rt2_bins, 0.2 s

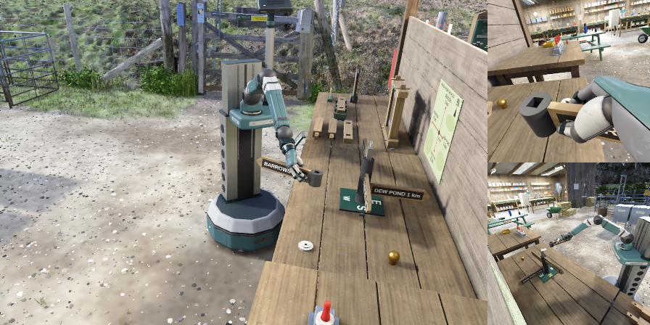R 847 -110 186, 63 43 -65, 56 -83 0, 8, tips 13 35 124, 21 57 125, 3 59 125. Base. Camera 1991 -922 931, -82 37 -44, 41 91 1

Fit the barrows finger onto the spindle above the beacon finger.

0 131 145 162 129 128 133 255 128 128 128 128 128 128 128 128 128 128 128 128
